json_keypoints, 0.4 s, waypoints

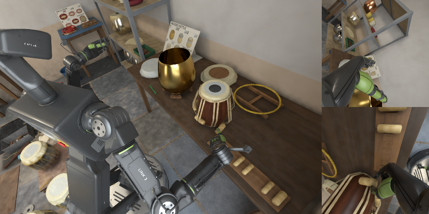R 343 -536 90, 93 35 -14, -8 -18 -98, 9, tips 16 33 123, 16 69 125, 7 45 62, -10 43 56, -22 41 51. L 491 159 491, 65 -75 11, -76 -63 17, 96, tips 15 12 123, 21 -106 124, 4 -106 125, -13 -107 122, -28 -104 102. Base. Camera -114 -544 821, 54 40 -74, 41 -89 -17
{"right": {"points": [232.0, -578.1, 107.5, 344.5, -533.8, 104.6, 342.0, -539.0, 76.1], "thumb": [15.5, 32.9, 123.5], "index": [15.9, 68.8, 124.9], "middle": [6.6, 45.3, 62.4], "ring": [-9.7, 42.5, 56.1], "little": [-21.9, 41.5, 51.1]}, "left": {"points": [413.0, 249.9, 477.0, 446.4, 123.1, 500.7, 534.6, 195.7, 480.6], "thumb": [15.0, 12.0, 123.1], "index": [21.1, -105.7, 124.2], "middle": [4.0, -106.2, 125.3], "ring": [-12.6, -106.9, 121.5], "little": [-28.2, -104.4, 102.2]}, "base": [0.0, 0.0, 0.000]}

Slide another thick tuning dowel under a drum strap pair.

{"right": {"points": [255.3, -578.8, 109.5, 368.3, -538.0, 101.6, 366.5, -541.6, 82.0], "thumb": [17.4, 50.7, 116.9], "index": [18.3, 48.9, 118.9], "ring": [-9.8, 42.7, 55.8], "little": [-21.5, 41.5, 51.1]}, "left": {"points": [413.2, 250.0, 476.8, 446.6, 123.2, 500.7, 534.9, 195.7, 480.5]}, "base": [0.1, 0.0, 0.000]}
